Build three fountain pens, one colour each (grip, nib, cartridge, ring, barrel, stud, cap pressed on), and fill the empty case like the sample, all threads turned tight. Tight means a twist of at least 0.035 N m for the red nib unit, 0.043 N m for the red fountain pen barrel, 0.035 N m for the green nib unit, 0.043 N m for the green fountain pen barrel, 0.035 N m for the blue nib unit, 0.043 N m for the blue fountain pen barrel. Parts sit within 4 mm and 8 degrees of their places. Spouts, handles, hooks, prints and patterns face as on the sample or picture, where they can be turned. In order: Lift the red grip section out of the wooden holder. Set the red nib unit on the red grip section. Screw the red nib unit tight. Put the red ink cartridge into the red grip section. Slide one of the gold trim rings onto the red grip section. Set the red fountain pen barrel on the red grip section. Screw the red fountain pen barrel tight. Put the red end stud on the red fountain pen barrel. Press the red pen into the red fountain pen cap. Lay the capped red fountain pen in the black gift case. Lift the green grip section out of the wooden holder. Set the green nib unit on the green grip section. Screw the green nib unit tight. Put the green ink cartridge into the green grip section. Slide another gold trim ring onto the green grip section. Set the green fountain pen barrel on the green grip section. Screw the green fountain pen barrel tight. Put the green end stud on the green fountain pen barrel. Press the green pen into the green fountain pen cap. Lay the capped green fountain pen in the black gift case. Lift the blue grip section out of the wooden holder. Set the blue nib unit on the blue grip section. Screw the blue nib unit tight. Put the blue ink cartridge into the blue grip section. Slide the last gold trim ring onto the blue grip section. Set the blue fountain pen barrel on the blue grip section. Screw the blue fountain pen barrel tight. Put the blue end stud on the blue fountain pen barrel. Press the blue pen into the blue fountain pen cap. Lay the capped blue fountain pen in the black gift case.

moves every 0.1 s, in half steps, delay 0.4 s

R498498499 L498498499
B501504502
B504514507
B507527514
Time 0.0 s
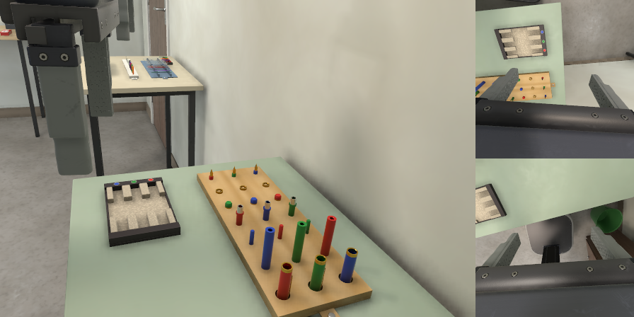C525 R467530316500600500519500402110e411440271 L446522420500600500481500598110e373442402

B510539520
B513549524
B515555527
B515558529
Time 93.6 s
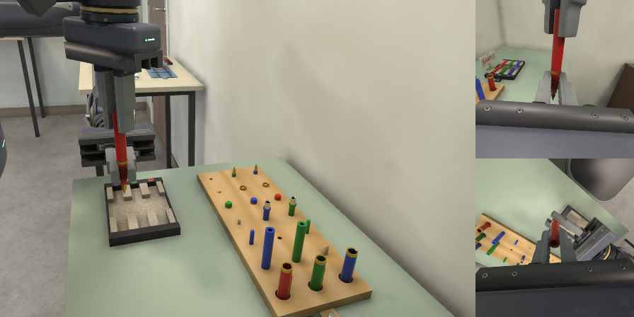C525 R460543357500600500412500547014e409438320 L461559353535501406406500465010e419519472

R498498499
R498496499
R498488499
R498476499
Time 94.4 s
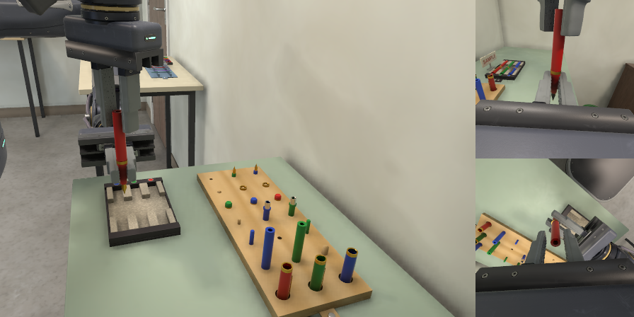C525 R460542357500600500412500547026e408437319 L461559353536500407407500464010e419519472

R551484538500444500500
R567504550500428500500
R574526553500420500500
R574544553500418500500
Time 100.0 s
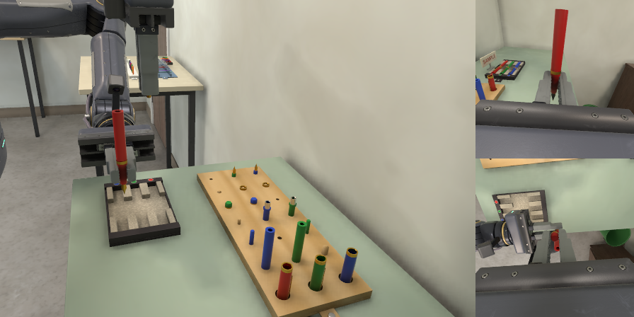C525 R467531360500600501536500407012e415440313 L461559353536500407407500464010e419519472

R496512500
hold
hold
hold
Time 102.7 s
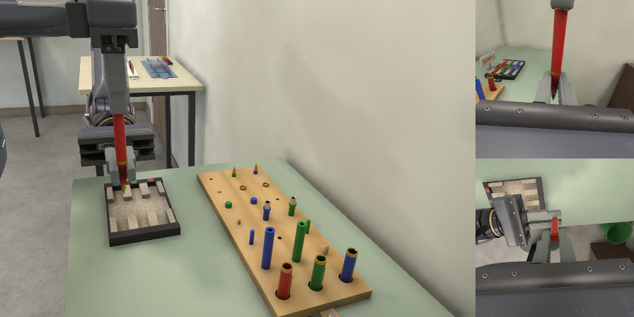C525 R460537357500600500536500407012e410440309 L461558353535501406406500465010e419519472

R498496499500500500510
R498496499500500500509
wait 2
R497504501
R497512501
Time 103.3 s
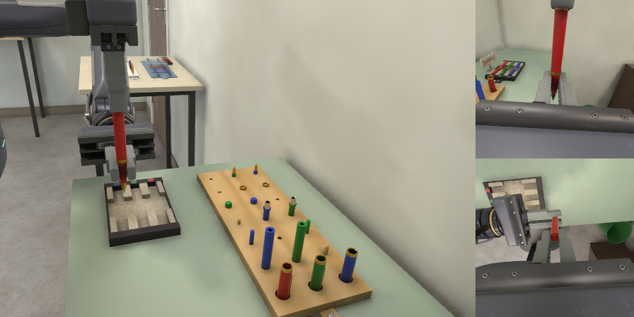C525 R460536357500600500536500407012e410440309 L461558353535500406406500465010e419519472

R497524501
R497538501
R496548498
R498552499
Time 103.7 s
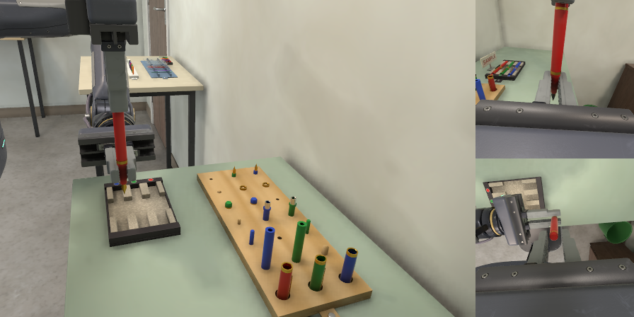C525 R460536357500600500536500407021e410440309 L461559353536500407407500464010e419519472

R497548501
R497538501
R496530498
R498520499
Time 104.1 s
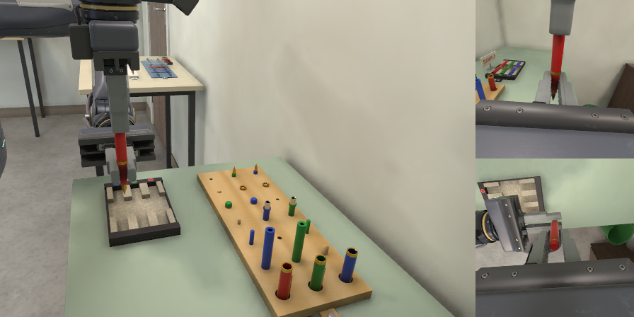C525 R460544357500600500536500407021e414440312 L461559353536500407407500464010e419519472

R497512501
R497504501
hold
hold
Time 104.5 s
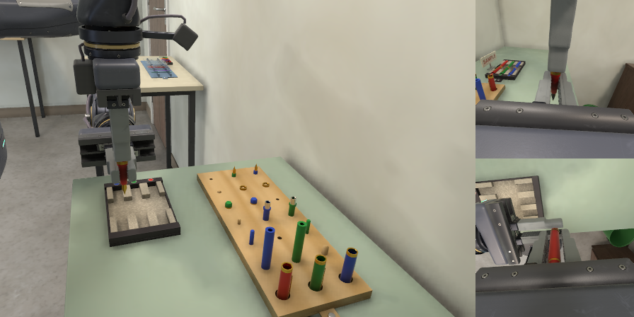C525 R460553357500600500536500407021e419442315 L461559353536500407407500464010e419519472

R498498499500500500479
hold
hold
hold
hold
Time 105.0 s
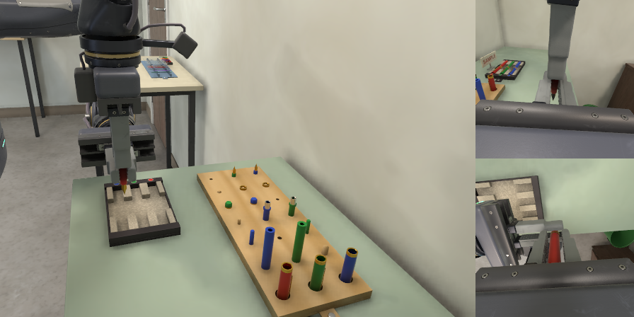C525 R460555357500600500536500407021e420442316 L461559353536500407407500464010e419519472

hold
hold
hold
L498498499500500500516
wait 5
R500500496 L497500501
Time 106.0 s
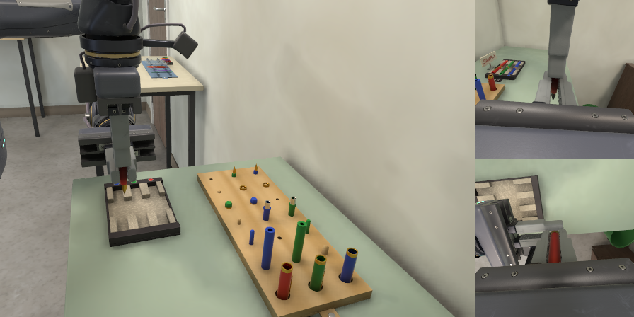C525 R460555357500600500536500407014e420442316 L461559353536501407407500464010e419519472

R504500487
R513498473
R527498457
R548500450
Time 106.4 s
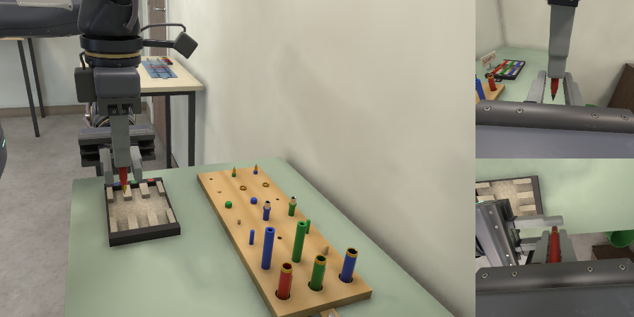C525 R460555357500600500536500407014e420442316 L461559353536501407407500464026e419519472

R571502454 L498498499
R588502464
R595502477
R596504484
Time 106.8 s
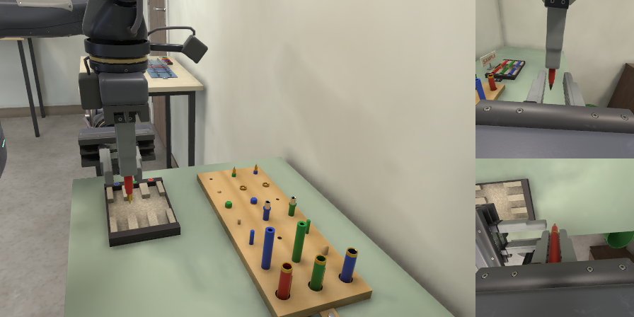C525 R465555350500600500536500407014e420442314 L461559353536501407407500464026e419519472

R597504487
R596502488
R596502488
R592506489
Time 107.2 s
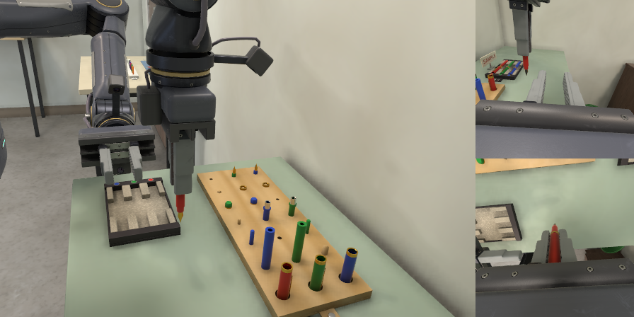C525 R484556343500600500536500407014e429446314 L461559353536501407407500464026e419519472

R580514490
R559528493
R530542497
R509546500
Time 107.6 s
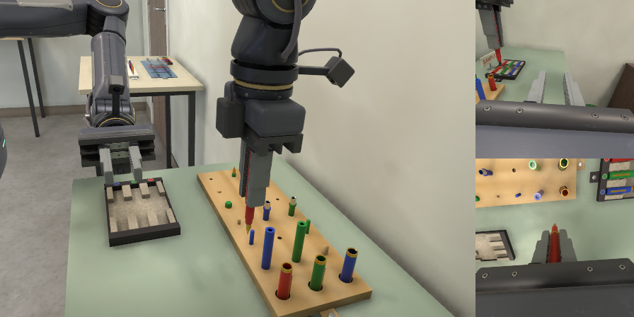C525 R506557340500600500536500407014e442455317 L461559353536501407407500464026e419519472

R500544500
R497536501
R497528501
R497516501
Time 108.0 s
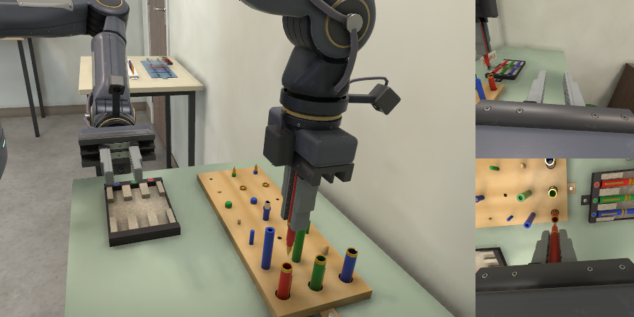C525 R517565338500600500536500407014e452464320 L461559353536501407407500464026e419519472

hold
hold
hold
R497498501
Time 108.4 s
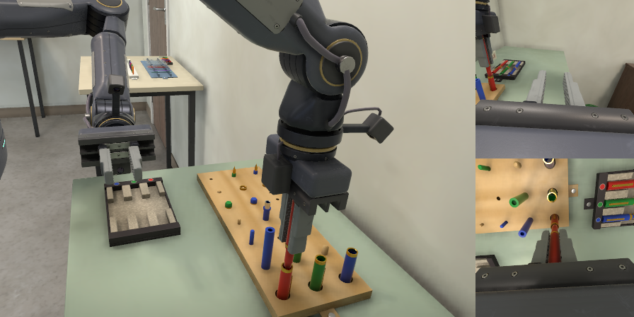C525 R517573338500600500536500407014e455468320 L461559353536501407407500464026e419519472

hold
L497498501
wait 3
R498500499
R498504499
R500506500
R499508502
R497510501
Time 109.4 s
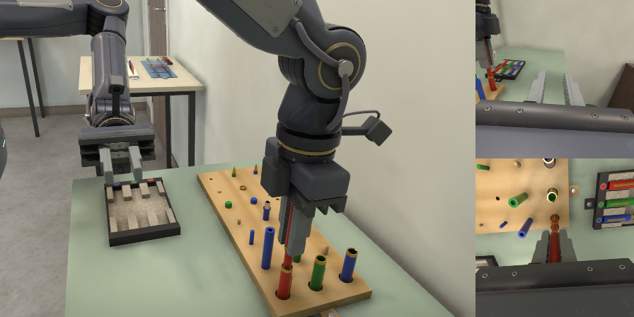C525 R517573338500600500536500407014e455469321 L461559353536501407407500464026e419519472

R496498500
hold
hold
hold
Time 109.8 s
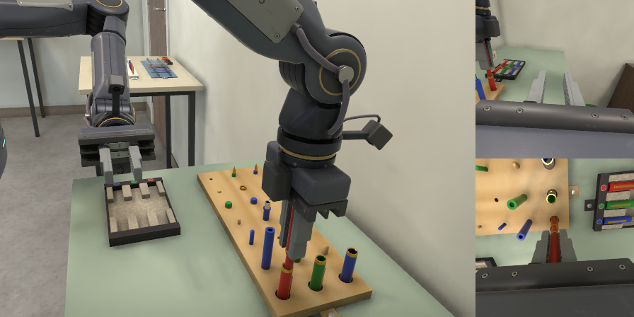C525 R517574338501600500536500407014e456469321 L461559353536501407407500464026e419519472

hold
hold
R497492501
R497488501
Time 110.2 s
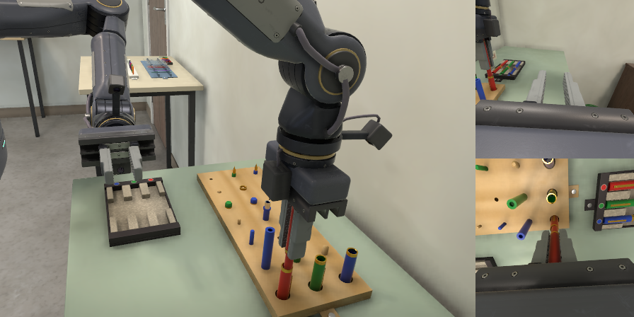C525 R517574338500600500536500407014e455469321 L461559353536501407407500464026e419519472

R497490501
hold
hold
hold
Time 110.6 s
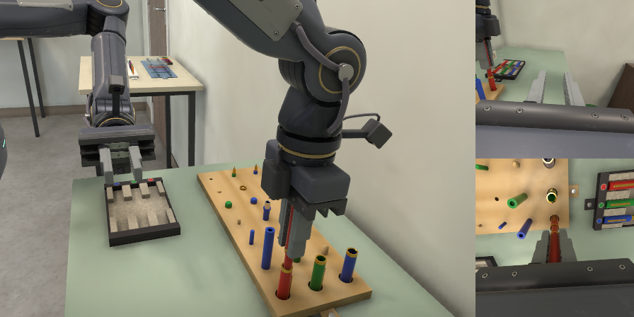C525 R517573338500600500536500407014e455469321 L461559353536501407407500464026e419519472

hold
R498502499
R498506499
R497508501
R497508501
R497510501
R498510499
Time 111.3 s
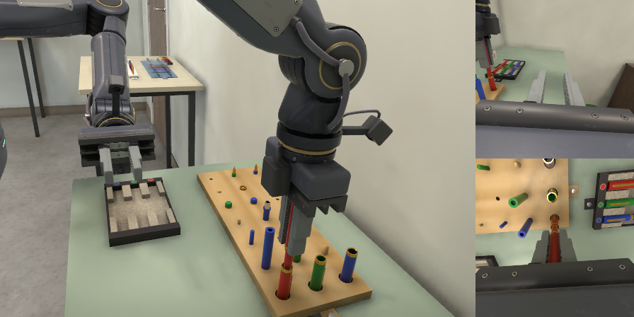C525 R517573338500600500536500407014e455469321 L461559353536501407407500464026e419519472

hold
hold
R497498501
hold
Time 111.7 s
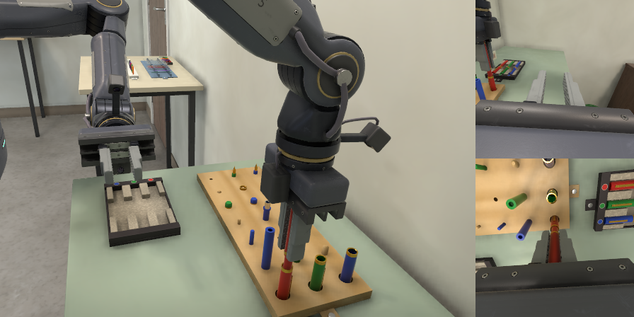C525 R517575338500600500536500407014e456470321 L461559353536501407407500464026e419519472

hold
hold
R497506501
R497514501
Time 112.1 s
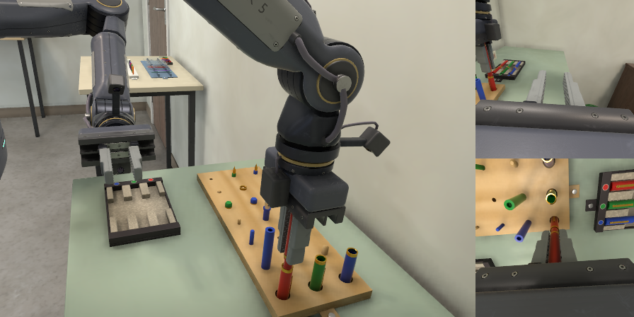C525 R517576338500600500536500407014e456470321 L461559353536501407407500464026e419519472

R498520499
R498524499
R497522501
R496528500
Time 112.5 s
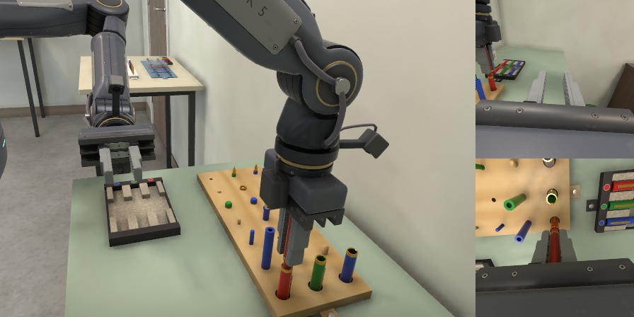C525 R517577338500600500536500407014e456471321 L461559353536501407407500464026e419519472

R496530498
hold
hold
R492516498
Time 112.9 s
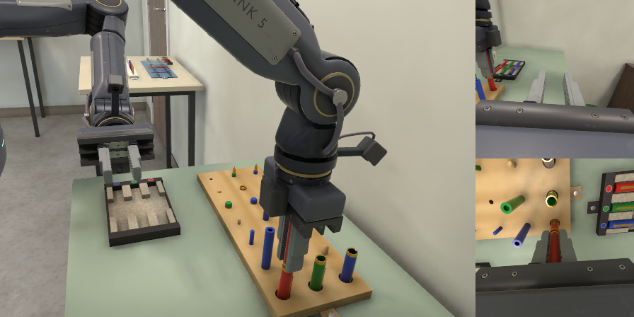C525 R517579338501600500536500407014e458472321 L460559353536501407407500464026e419519472

R492508498
R495500497
R495494497
R494494499
hold
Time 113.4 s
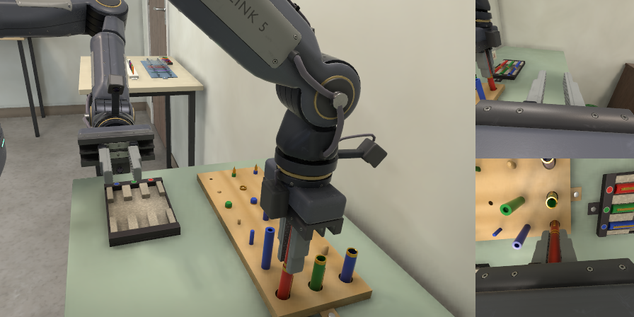C525 R518580338501600500536500407014e458473321 L461559353536501407407500464026e419519472

hold
hold
R498496499500500500510
R498498499500500500506
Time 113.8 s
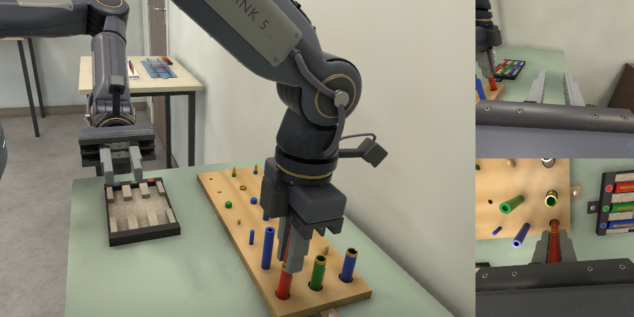C525 R517580338500600500536500407014e457472321 L461559353536501407407500464026e419519472

hold
R497498501
hold
hold
R497496501
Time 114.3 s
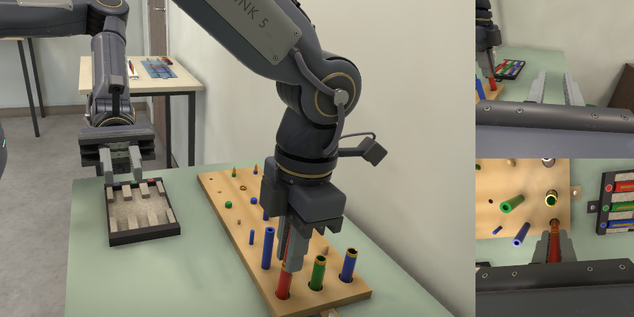C525 R517579338500600500536500407021e457472321 L461559353536501407407500464026e419519472

R497490501
R497480501
R497468501
R498466499
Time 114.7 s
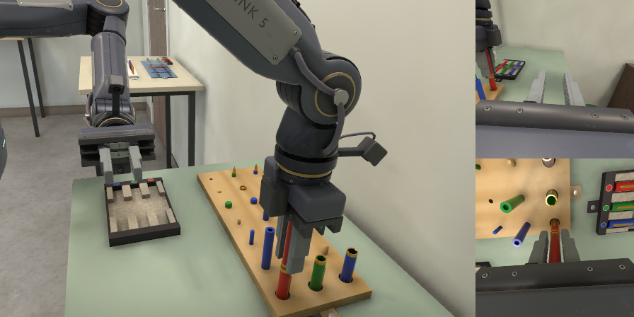C525 R517579338500600500536500407020e457472321 L461559353536501407407500464026e419519472

R498476499
R497486501
hold
hold
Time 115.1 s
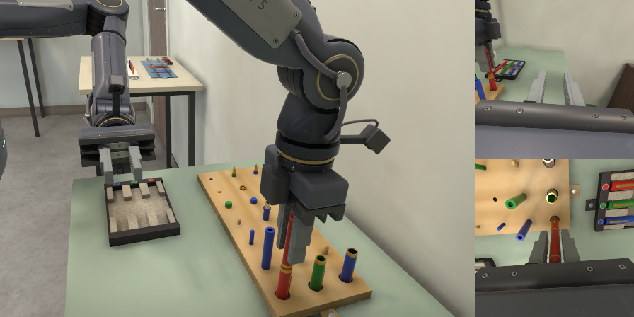C525 R517574338500600500536500407020e456470321 L461559353536501407407500464026e419519472

hold
hold
hold
hold
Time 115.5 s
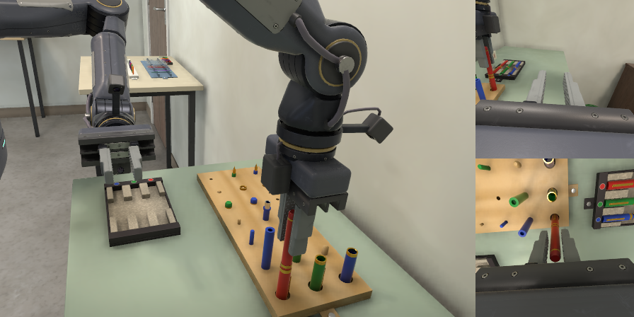C525 R517572338500600500536500407020e455468321 L461559353536501407407500464026e419519472

R499498502500500500480
hold
R497498501
hold
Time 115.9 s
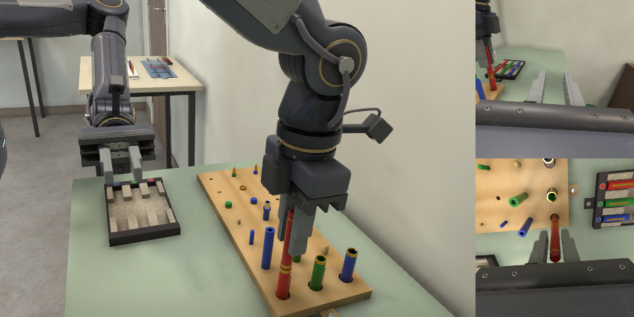C525 R517572338500600500536500407020e455468321 L461559353536501407407500464026e419519472

hold
R498488499
R498476499
R497454501
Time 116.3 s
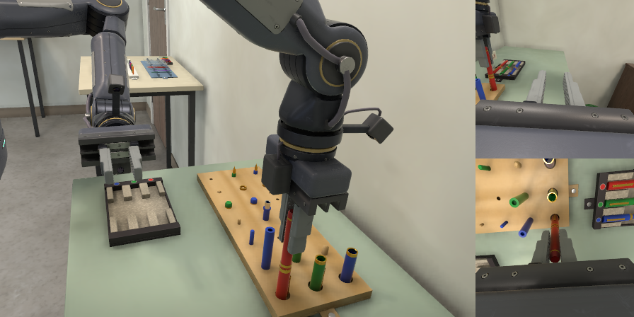C525 R517572338500600500536500407013e455468321 L461559353536501407407500464026e419519472

R497438501
R497422501500496500500
R495420502500488500500
R483436503500472500500
R466456501500458500500
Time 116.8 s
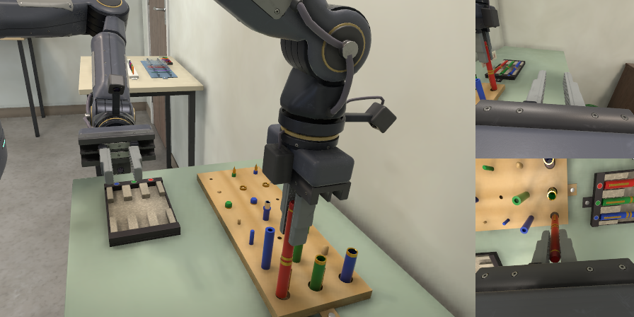C525 R517567338500600500536500407013e453466320 L461559353536501407407500464026e419519472

R442478505500448500500
R419494508500442500500
R404504510500442500500
R401510508500442500500
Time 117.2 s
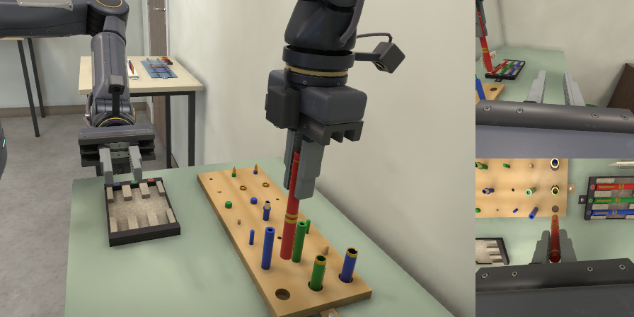C525 R516551338500600500546500411013e447459318 L461559353536501407407500464026e419519472

R401514508499442502500
R403514509499442502500
R402514511500442500500
R402514515500442500500
